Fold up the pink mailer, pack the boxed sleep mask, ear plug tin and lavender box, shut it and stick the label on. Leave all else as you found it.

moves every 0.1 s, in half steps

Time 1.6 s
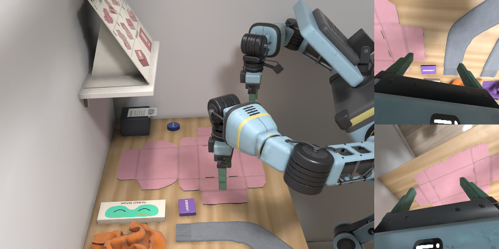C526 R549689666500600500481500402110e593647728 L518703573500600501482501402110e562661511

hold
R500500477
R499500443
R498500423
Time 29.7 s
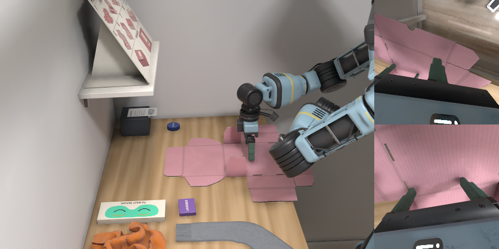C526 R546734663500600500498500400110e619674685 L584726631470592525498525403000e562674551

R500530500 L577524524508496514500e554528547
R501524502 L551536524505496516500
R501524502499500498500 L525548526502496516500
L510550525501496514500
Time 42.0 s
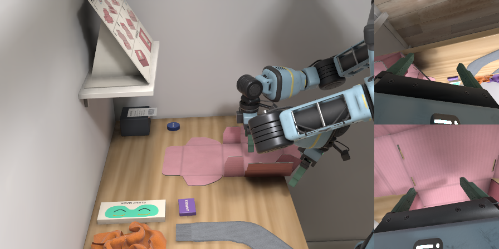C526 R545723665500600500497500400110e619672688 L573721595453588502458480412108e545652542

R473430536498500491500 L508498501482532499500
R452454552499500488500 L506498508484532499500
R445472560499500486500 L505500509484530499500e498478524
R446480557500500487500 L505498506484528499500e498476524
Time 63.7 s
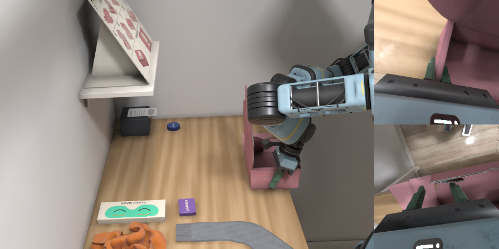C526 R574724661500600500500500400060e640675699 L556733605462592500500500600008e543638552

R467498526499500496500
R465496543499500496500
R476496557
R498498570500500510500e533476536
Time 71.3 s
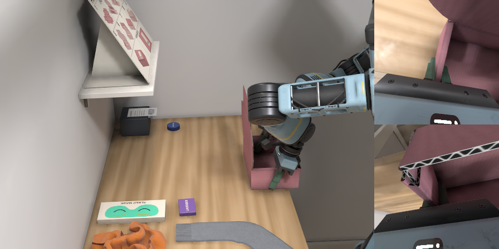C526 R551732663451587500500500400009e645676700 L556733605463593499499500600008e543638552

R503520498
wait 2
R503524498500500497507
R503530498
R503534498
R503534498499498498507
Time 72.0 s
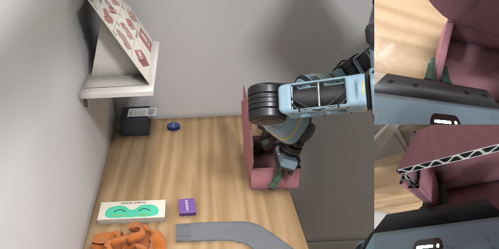C526 R551733663452588500500501400010e645676700 L556733605463593499499500600008e543638552

hold
hold
hold
hold
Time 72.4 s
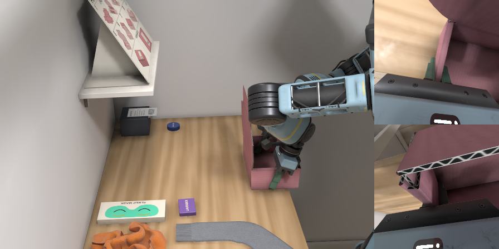C526 R551733663453588500500501400010e644676700 L556733605463593499499500600008e543638552

hold
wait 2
R500532497498498504500
R499534498499498506500
R499536498499498508500
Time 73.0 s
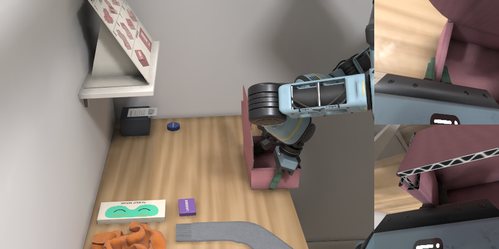C526 R551733663452588500500501400010e644676700 L556733605463593499499500600008e543638552

R499538498
R497540500499500511500
R496542498
R497544500
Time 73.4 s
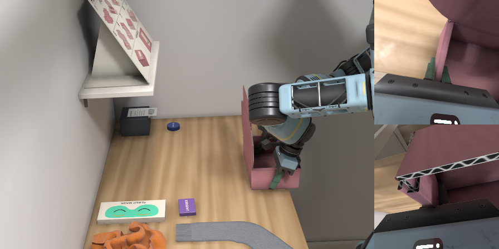C526 R551733663451587500500501400010e645677699 L556733605463593499499500600008e543638552

hold
hold
hold
hold
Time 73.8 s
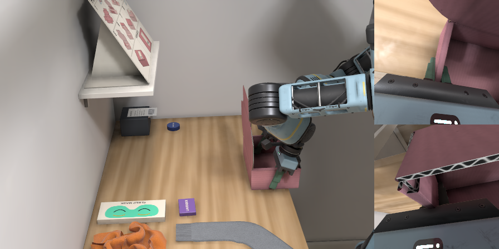C526 R551733663451587500500500400010e645677699 L556733605463593499499500600008e543638552

L497502502500502503509
hold
hold
hold
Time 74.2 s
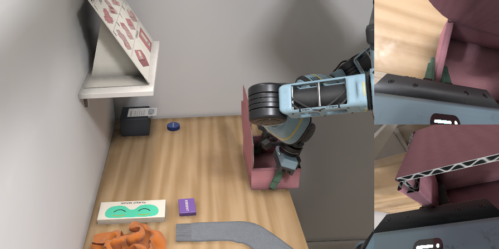C526 R551733663451587500500500400010e645677699 L556733605463593499499500600009e543638552

hold
hold
hold
hold
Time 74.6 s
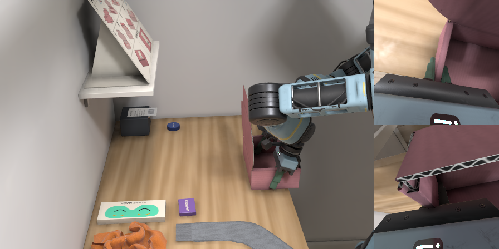C526 R551733663451587500500500400010e645677700 L556733605463593499499500600009e543638552

R499532498 L500504500500502503507
R500522500499500506500 L503504498500500500500
R500512500500500503500
R500504500500500503500
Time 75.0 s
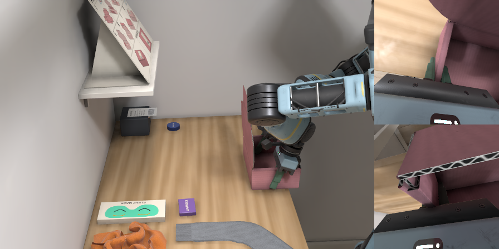C526 R551733663452588500501501400010e645677700 L556733605463593499498500600009e543638552

R500502500
R496502495 L499504493
R483502475 L486504473
R469504453 L472506451e482498448
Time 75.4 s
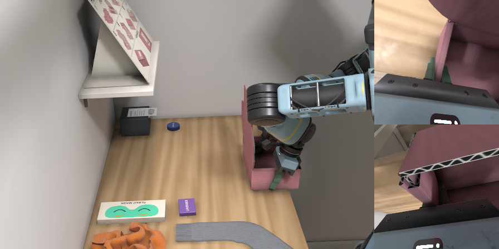C526 R550733661451587500501500400010e644678698 L555733603462593499498500600009e542637550

R461504439 L462506438e481504426
R454504434501500502507 L456504433498500501507e484502424
R458506436 L460506435e489508417
R461506437 L461506434e492508418
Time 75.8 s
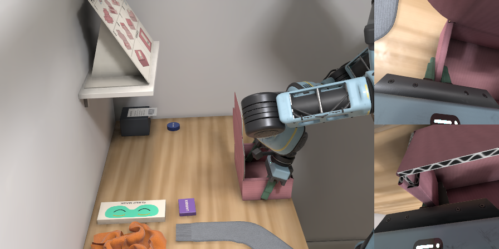C526 R542733649451587500501501400010e633681688 L548733591463593499498500600009e539638533

R461504437498502501500 L460506435e496504422
R462504438 L460506435e502506418
R463504440 L462506438e505504425
R468504446 L466506446500502503500
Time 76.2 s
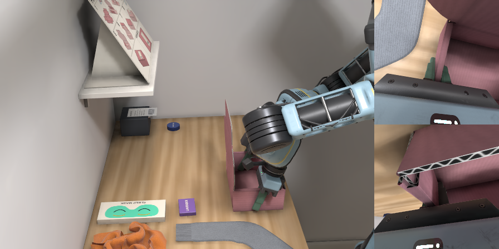C526 R534733635451587500500500400010e623683677 L539733577464593499499500600009e539638515

R481504469 L476508468499502506500
L486512488499500511500
L490514497499500516500
L489518499501500517500e507530502
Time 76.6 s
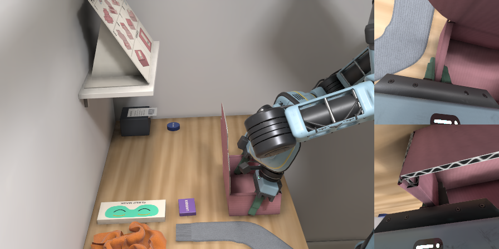C526 R530733629451587500500500400010e620683673 L536733571461592499499500600009e540637512

L486522498499502518500e510538500
R499504498 L486522498499502518500e508538501
Le506532505
hold
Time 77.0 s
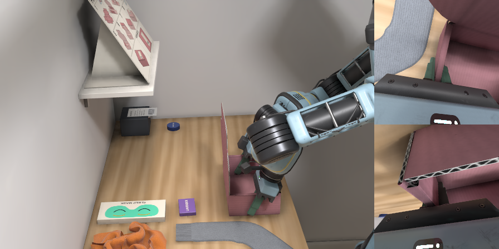C526 R531733629452588500500500400010e620683673 L535733571458591500499500600009e541641510

hold
hold
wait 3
R496510498499500506500 L493518498500500513500
R493516498501500507500 L496514498501500507500
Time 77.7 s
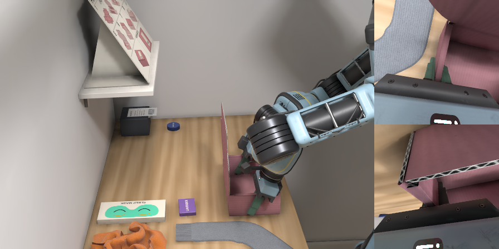C526 R531733629451587500500500400010e620683673 L535733571458591500499500600009e541641510

R493522498500498510500 L500508497500500503500
R493528498499498511500 L503504498498500501500
hold
R496530501
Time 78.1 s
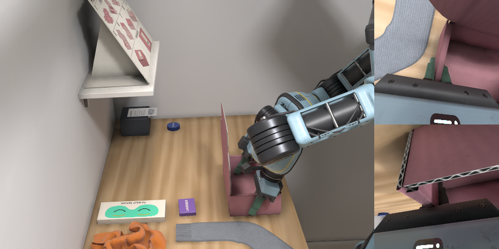C526 R530733629449586500501500400010e621683673 L536733571460592499498500600009e541641509

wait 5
L497502500500500500500
hold
hold
hold
L497502500500500500500
hold
hold
hold
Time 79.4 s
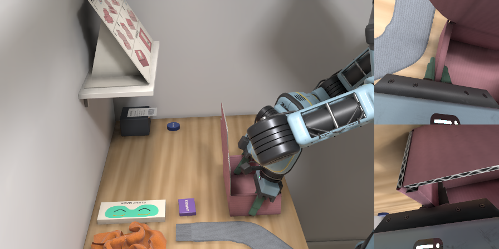C526 R530733629449586500501500400010e621683673 L536733571461592499498500600009e541641509

R497518500501500504521 L497502500500500500521
R502506499500500500500 L498498501
R510488500 L509478498499502506500
R520466500 L522452498501502504500
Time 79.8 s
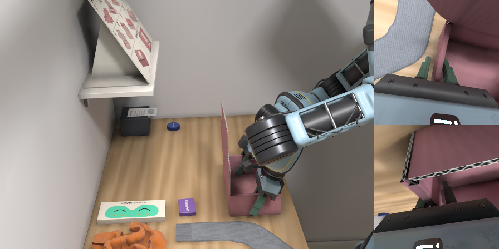C526 R532731629450587500501500400031e621683674 L537729571459591500499500600030e540640509

R530440500 L533426500500500500500
R536426497 L540416499
R539418492 L560430499
R544410481499500498500e492484516 L580452499
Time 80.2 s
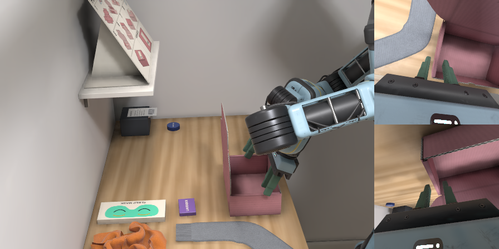C526 R540713628449586500501500400031e624682679 L548713571459591500499500600030e539633507

R551410465499500496500 L586476500
R556416452 L576496500e498520540
R556418444498500497500 L544504499e499514528
R551418445 L514502499
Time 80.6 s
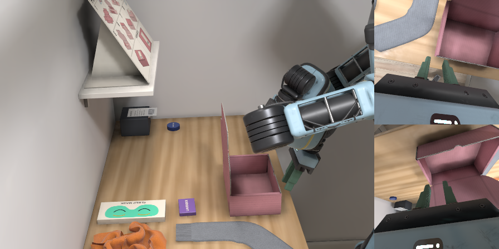C526 R552694618450586499500499400031e619680677 L561711571459591500499500600030e539636514

R540430454500500500500
R530446464504498502500
R518472481
R505492494500500500500
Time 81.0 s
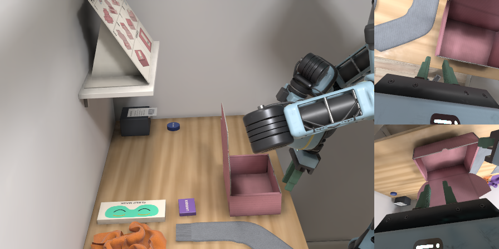C526 R557684612449586500501500400031e613678671 L561711571459591499498500600030e539636514

hold
hold
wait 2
B501498501
B505494504
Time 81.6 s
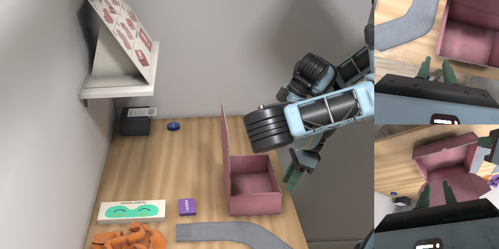C526 R557684612449586499501500400031e613678671 L561711571459591499498500600030e539636514

L501502502 B511488507
B517482511
B522476515
B526471518
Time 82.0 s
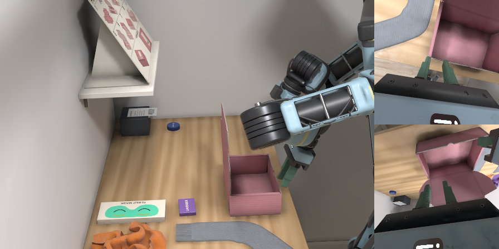C526 R553684618449586498504500400031e607678679 L558711577459591498495500600030e537636520

B529468519
B531467520
B531467521
B530468520
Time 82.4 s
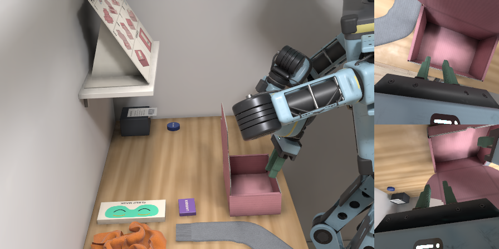C526 R543684631449586495510500401031e593678694 L551711590460591496489500599030e534636531

R502500499 B528469519
B525473517
B520477514
B516482511
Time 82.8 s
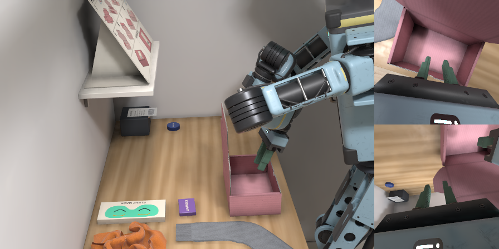C526 R534684641450586492516500401031e581678707 L544711601460591493484500599030e531636541

B510489507
B504495503
hold
hold
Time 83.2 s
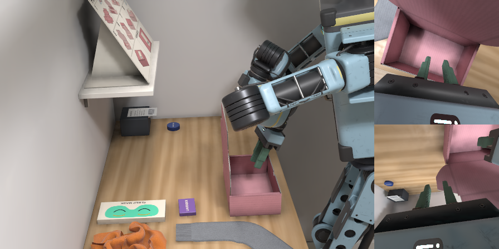C526 R532684643450586491517500401031e578678710 L543711603460591493482500598030e530636543

hold
hold
R467488510496504501540 L493500468499500498540
R433476519491508502540 L485502428500502497540
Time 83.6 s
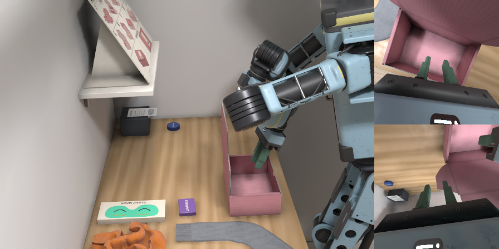C526 R532684643450586491517499401031e578678710 L543711602460592493483500599030e531635540

R412468523490510503540 L480502402499502496540
R399468530488512504533 L479502388498502494540
R393480545490516503500 L476502384499504496540
R396498555494520505500 L476502384501504494536
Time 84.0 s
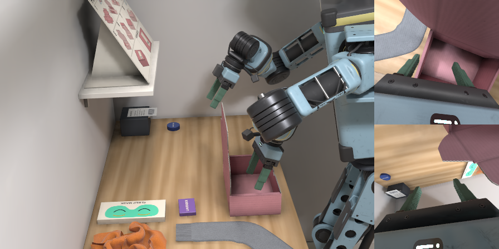C526 R508677651447584489506491401081e573672711 L538712577464593493485501599089e545627513

R409524563498524507500e495488516 L477502386501502494500
R423546570502528506500 L477502389499502496500e632496403
R433564577504530505500 L474502388498502494500e636506420
R443574577506530505500 L471500384498502494500
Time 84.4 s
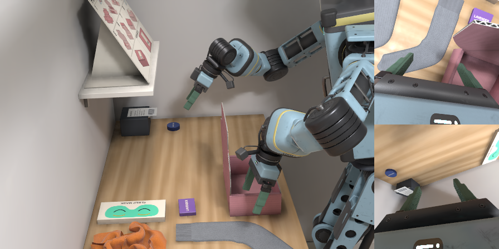C526 R490686665443582500487491401081e573671714 L533712552468595494487502599110e574625491

R448578580508532504500 L463498384498504497500
R454582584507534499500 L456496390499504498500
R460580586503536498500 L439490405502504499500
R465578588501538494500 L423484423503504500500
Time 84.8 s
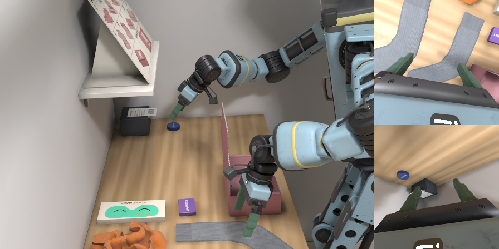C526 R479702683445582518462495408081e574673713 L523711528470595495489502599110e591623485

R472574595498540491500 L407480471504504505500
R481566600496540488500 L396478520505502506500
R493558609496534488500 L398488554502502503500
R499548610497526490500e489480519 L405504571500504500500e390500547
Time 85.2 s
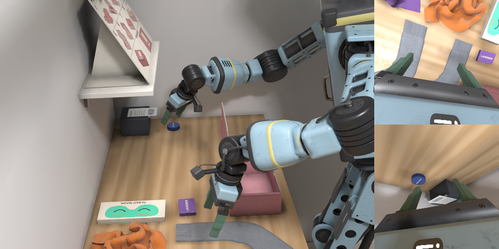C526 R475715702457586528440496420081e571670711 L505707527467594499491498600110e578623489

R505538598500518490500 L414520579499504496500e385500561
R506526576501514494500 L421528581498504494500e389506573
R503514543500508497500 L429538585497504492500e397514582
L433544587497504492500e405520589
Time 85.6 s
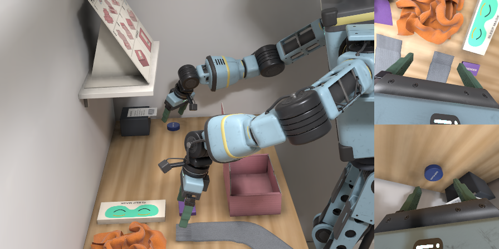C526 R475723722467588533429500429081e570666714 L484713547471596499494500600110e553624505

R500502500 L433540587497506492500
L430538587497506492500
L426528588499504496500
L426526585502504496500
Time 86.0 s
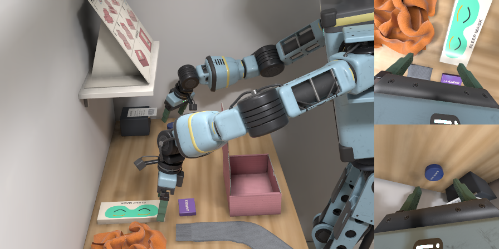C526 R475723722467588533429500429081e570667715 L468721566477597498498501600110e536631527

L435520573502504499500
L446514557
L469506532501502502500
L490502510
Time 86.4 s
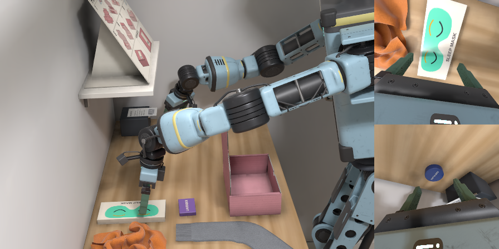C526 R475723722467588533429500429081e570667715 L457724578478598500500500600110e530638545

R502498499
hold
hold
hold
hold
